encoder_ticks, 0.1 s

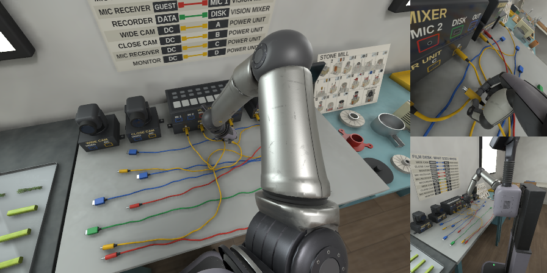R joints 130 31 -2 106 94 41 -13, 444 -360 30, 27 12 -96, -34 -92 -21, 1, tips 15 29 90, 16 47 92, 6 38 52, -8 36 47. Torso joints 826. Base. Head -35 52. Camera 113 -45 631, 50 -35 -79, -57 -82 0
3529,2400,2023,3255,3114,2518,1895,1,15,29,90,16,47,92,6,38,52,-8,36,47,826,0,0,2048,1650,2640

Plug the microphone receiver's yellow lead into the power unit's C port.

3520,2401,2028,3242,3118,2519,1888,0,18,51,75,20,26,74,6,37,53,-8,36,47,826,0,0,2048,1652,2640
